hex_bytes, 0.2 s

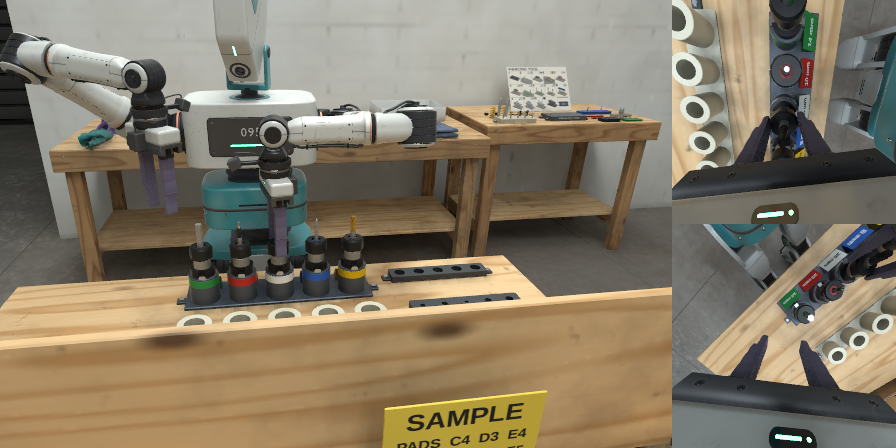R -362 371 973, 0 100 0, 76 0 -65, 59. L -126 481 1007, 0 100 0, -33 0 95, 49. Base. Camera 611, 0 39 92, 100 -1 0

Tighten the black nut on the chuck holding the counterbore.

80080080080080080089E8008008008008008007F4800800800
